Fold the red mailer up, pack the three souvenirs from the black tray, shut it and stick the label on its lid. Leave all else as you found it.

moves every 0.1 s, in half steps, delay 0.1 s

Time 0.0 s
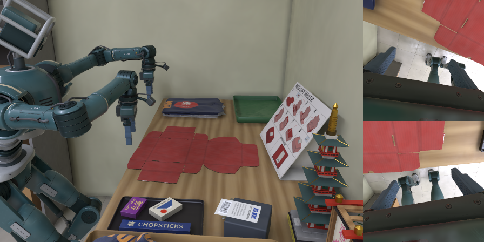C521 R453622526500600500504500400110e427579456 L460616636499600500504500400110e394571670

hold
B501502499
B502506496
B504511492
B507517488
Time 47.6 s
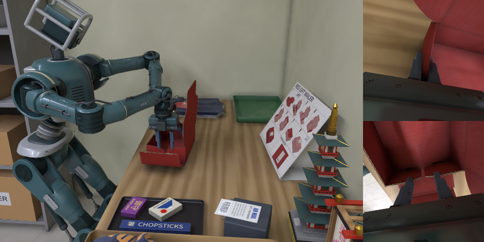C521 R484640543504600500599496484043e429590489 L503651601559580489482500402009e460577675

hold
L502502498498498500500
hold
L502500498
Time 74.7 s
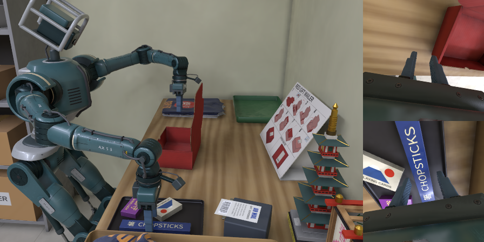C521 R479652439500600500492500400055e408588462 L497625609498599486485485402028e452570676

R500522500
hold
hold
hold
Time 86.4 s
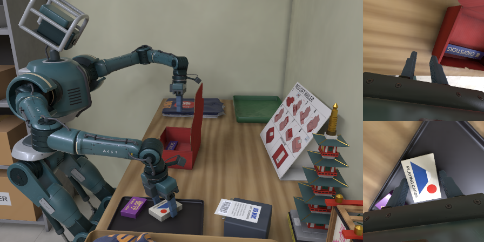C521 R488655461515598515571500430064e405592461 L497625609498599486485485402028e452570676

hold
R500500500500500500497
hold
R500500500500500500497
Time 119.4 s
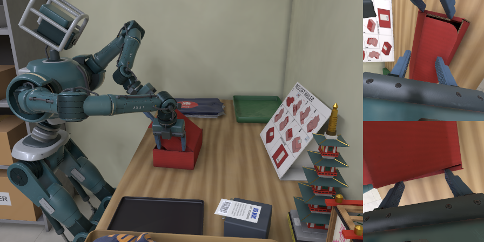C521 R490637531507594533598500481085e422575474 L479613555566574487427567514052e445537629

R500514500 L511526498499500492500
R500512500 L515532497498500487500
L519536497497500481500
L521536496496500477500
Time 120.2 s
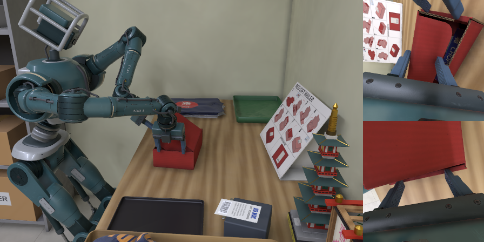C521 R490639531506594534598500481085e422576474 L483625554580558484443582511052e448544619

L498532500499500494489
L496526501501500504500
L494518501503500515507e501500506
L493512503505500527500e500490520
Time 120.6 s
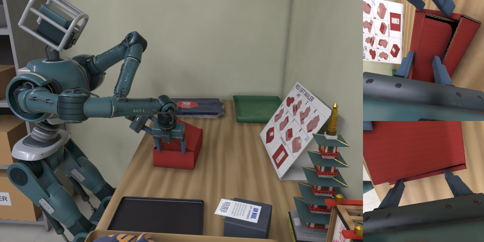C521 R490639531506594534598500481085e422576474 L481631555582555484446584511040e449548616

L493506503506500536513
L491506503508500538500
L489508502506500534500
L487522502504500523500
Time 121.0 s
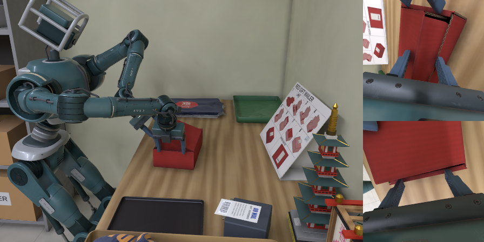C521 R490639531506594534598500481085e422576474 L479633555567573487429569514054e450546621

L487536502503500515500
L490542500
L494536499
L496534499
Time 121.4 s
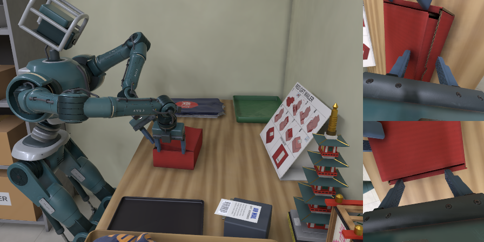C521 R490639531506594534598500481085e422576474 L477638556558580489421559516054e452550622

L498532500
L500520500500500502500
L500508500e498498498
L500504500
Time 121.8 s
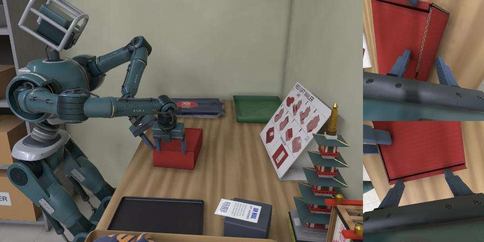C521 R490639531506594534598500481085e422576474 L477644556558580488421559515054e453553620

hold
R500504500 L500498502
R498470498496502497500 L501464508499496504500
R492436497495502491488 L500430520495490507489
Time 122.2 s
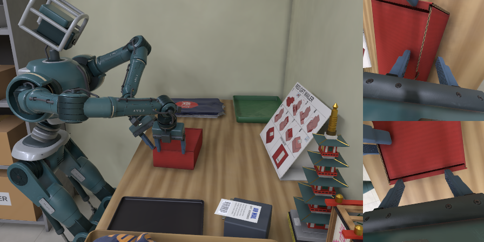C521 R490639531506594534598500481085e422576474 L476644556558581488421559515054e453553620

R479432492492504478500e460454471 L504428547485474514500
R466456488487508469480 L509450577478460522484
R462470487484512465500 L514462592473454528500e496486617
R459472489484512463487 L514466596473452528487e487492622
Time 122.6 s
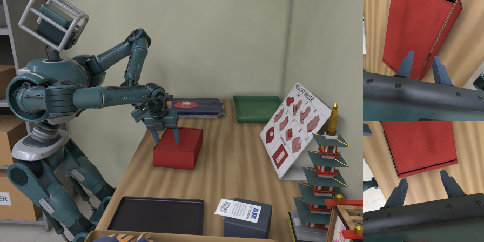C521 R485627529521594528596485478064e414568469 L477631565551585490414551495034e452546636

R457472488484510463500 L512466595473450528500e481502620
R455472488484510463487 L512466595473450528487e474510623
R455472488484510463500 L512466595473450528500e467516618
R458474486482510464489 L512466593473452528488e460522611
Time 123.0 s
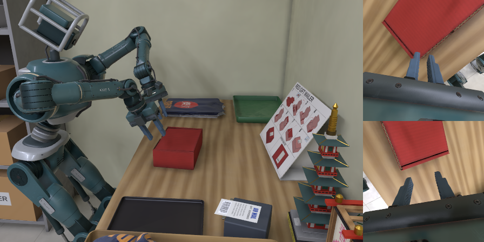C521 R476621526548586514586456474042e402564462 L480623586537592487415528455012e448546662

R467476478484510467500 L512468583475458526500
R482482464485510469500 L510474569480464521500
R508496441488510476500 L506484544489476514500
R532508422489510484500 L504492521495488507500
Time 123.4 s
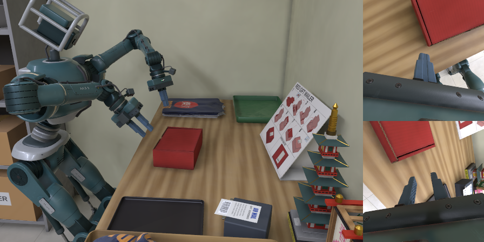C521 R469616521570572500569433475031e393565457 L482617604524595479432501427000e440551683

R547516407488508488500
R552518402488508488500e468524484
R552520400490508488500e475520490 L500500500
R554518400490508488500
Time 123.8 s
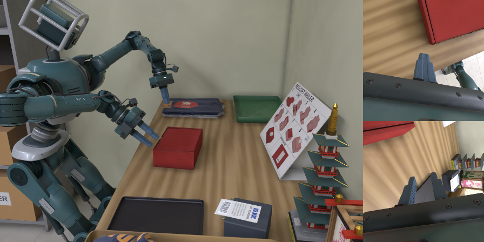C521 R478619503577563490560423477031e386571453 L483615607522595478436497423000e438553686

R552518402490508488500 L500500500
R552518402490508488500
R552516402490508488500
R554516402490508488500
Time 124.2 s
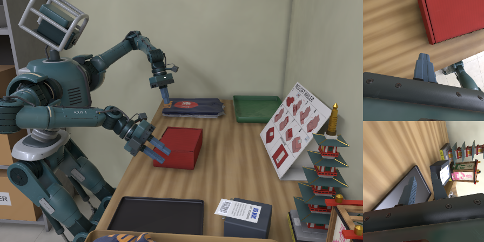C521 R490622481581555481551417479031e383575452 L483615607522595478436498423000e438552686

R554516402490508488500e516510503
R554516404490506488500e525506506
R552516403490506488500
R549516409492508490500
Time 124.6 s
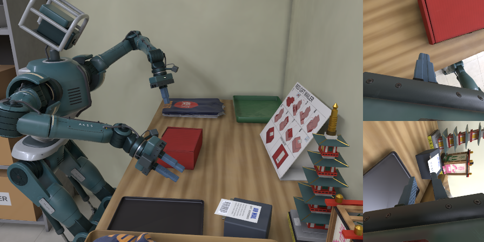C521 R501626460584546473543411483031e387577452 L483615607522595478436498423000e438552686

R530510442495506493500
hold
hold
R500500502
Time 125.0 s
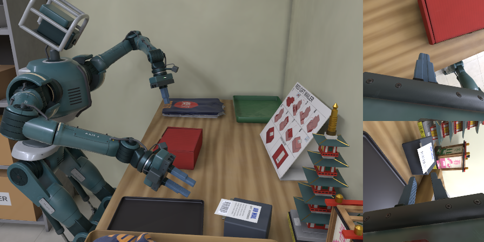C521 R508628447586541468538409486031e391580454 L483615607522595478436498423000e438552686

R504502499498500498496
R523514494496500489500
R542526491491500480497
R553536489490500476500
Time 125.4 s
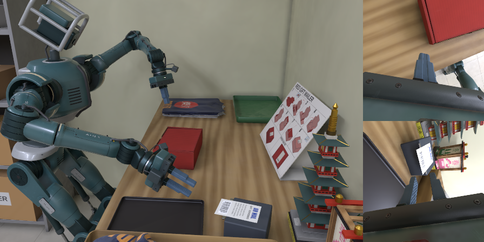C521 R510629447587537467535407487027e392582454 L483615607522595478436498423000e438552686

R551534489490502474500
R544526490493502481500
R538516490496500487496
R532506489497500493500
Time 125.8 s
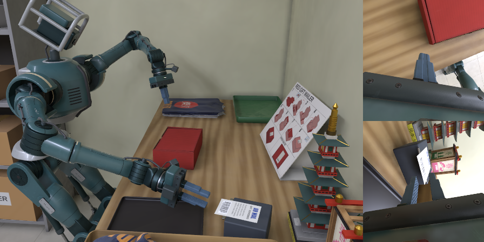C521 R520636444591520465519402493025e401595459 L483615607522595478436498423000e438552686

R528504489
R528502489
R526500490e527502517
R515500495e516498511
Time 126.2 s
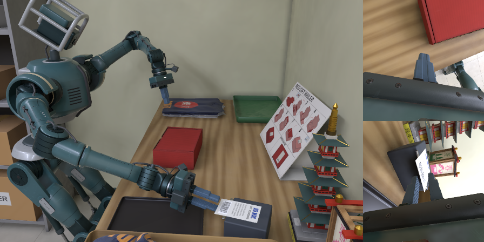C521 R527637442592517465516401494021e407598463 L483615607522595478436498423000e438552686

R504498499500500500497
hold
R500502500500500500481
hold
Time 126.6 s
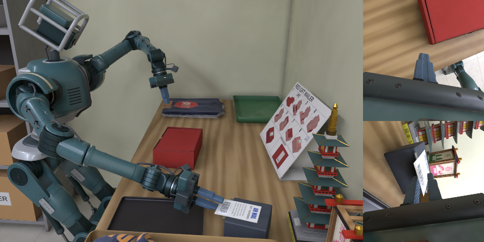C521 R529637441592517465516401494018e409598464 L483615607522595478436498423000e438552686

R500500500
hold
hold
hold
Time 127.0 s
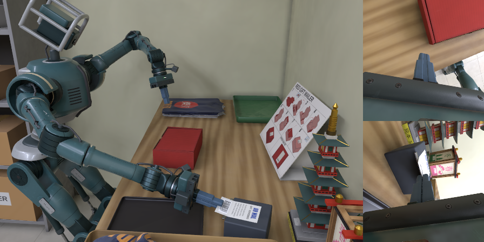C521 R529637441592517465516401494000e409598464 L483615607522595478436498423000e438552686

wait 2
R498486502
R494472501
R487464504
R483458507
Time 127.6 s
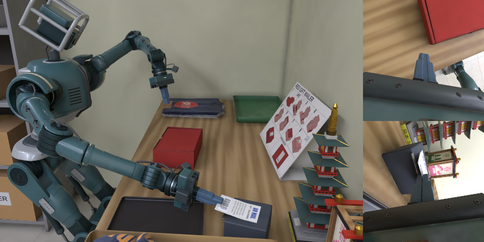C521 R529635441592517464516402494000e408596463 L483615607522595478436498423000e438552686

R474458512
R465458516
R450462520
R437470523e440472469
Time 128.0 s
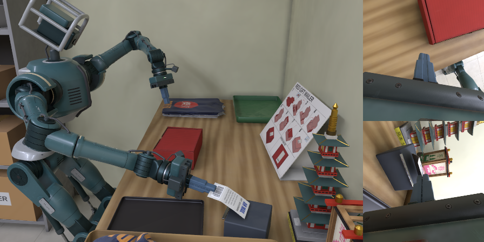C521 R524627443592517464516402494000e402590458 L483615607522595478436498423000e438552686

R426480528e434480472 Le498496498
R417486532e428488473
R415488532
R421490531
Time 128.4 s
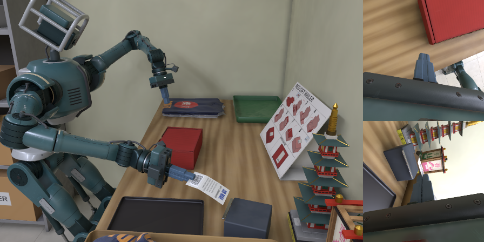C521 R507620450592517464516402494000e388586452 L483615607522595478436498423000e438552685

R452492520
hold
hold
R502502500
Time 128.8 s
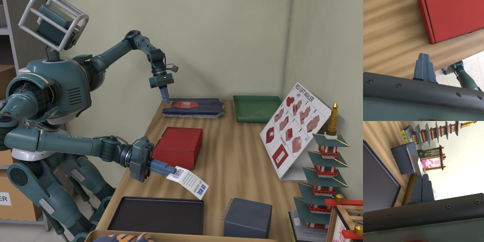C521 R496619454592517464516402494000e378586450 L483615607522595478436498423000e438552685

R499500508 L500500498
R496502548500498500500 L511504486502500502500
R492504590500496500500 L523508474503500505500
R491504610500494500500 L528512466505500505500
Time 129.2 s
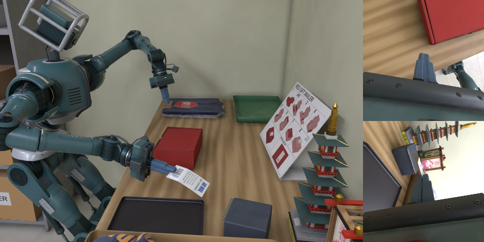C521 R496619458592517465516401494000e379586450 L484616605522595479436498423000e439552684

R488504612500494500500e543498510 L526512466503500505500
R488504614500494500500e554500516 L526510466503500505500
R488502612500494500500e559506521 L526508468504502503500
R488504612e567506524 L526510468504502503500
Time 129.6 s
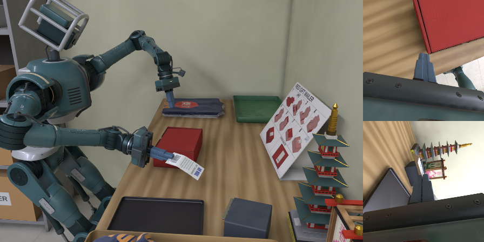C521 R493620482593517469516401495000e388586452 L490618598518597482436498423000e446551674

R488504612500494500500e572506531 L528510466503500505500
R488504612500494500500e576510540 L528512466503500505500
R489504610500494500500e577514546 L526510466504500503500
R488504612500494500500e581514557 L526510468504500503500
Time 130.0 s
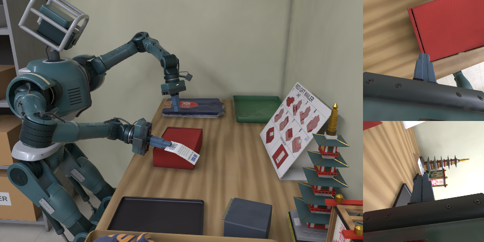C521 R491621506595517473517402495000e403588459 L496620591515598484435498424000e451552664

R488504614500494500500 L526510468503502505500
R490502614500494500500 L528508466503502505500
R488504612500496500500 L526510468505500505500
R488504612500496500500e570522589 L526510466503500505500
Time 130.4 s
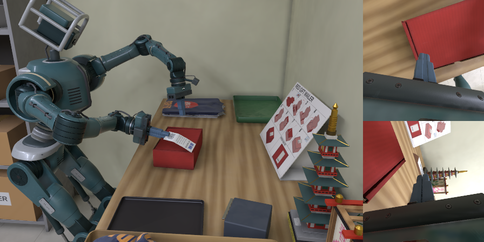C521 R488621531596517477517402496000e420592472 L501622584512599487435498424000e455555654

R488504614500494500500e563518594 L526510466504500503500
R488504612500494500500e552518595 L526510468504500503500
R488504603500494500500e541520590 L526508470504500503500
R492500566e524510559 L518506481502500502500
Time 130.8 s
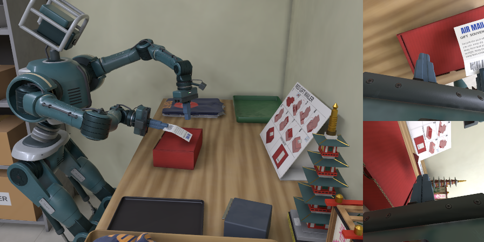C521 R485622555596518480517402497000e434597492 L507624577509599490435498424000e458559642

R498500524
L500500500
hold
R500502498
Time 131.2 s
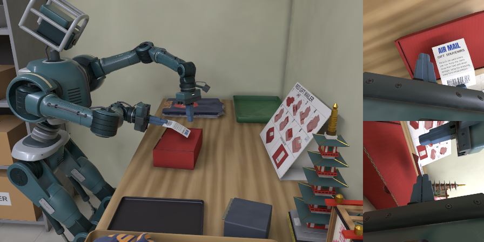C521 R484622564597517481517402497000e437598500 L509625574507599491435498424000e459561638

hold
R500502498
R500502498
hold
